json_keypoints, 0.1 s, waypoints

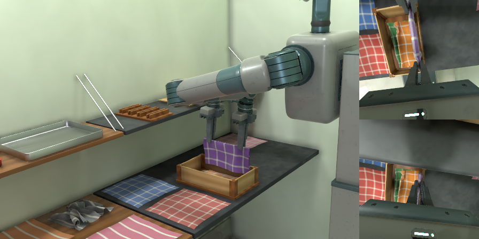R 586 -65 177, 11 0 -99, 0 -100 0, 9. L 415 -65 177, 11 0 -99, -1 -100 0, 9. Base. Camera -551 1476 816, 63 -73 -27, -77 -64 -4
{"right": {"points": [572.9, -64.5, 296.8, 585.6, -50.2, 177.4, 585.6, -79.6, 177.5]}, "left": {"points": [402.5, -65.0, 296.5, 415.2, -79.7, 177.2, 415.5, -50.6, 177.2]}, "base": [0.0, 0.0, 0.000]}

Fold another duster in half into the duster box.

{"right": {"points": [573.7, -67.7, 276.5, 585.7, -54.7, 157.1, 585.6, -80.2, 157.1]}, "left": {"points": [403.7, -67.4, 276.9, 415.3, -79.9, 157.5, 415.3, -55.1, 157.5]}, "base": [-0.1, 0.4, 0.000]}
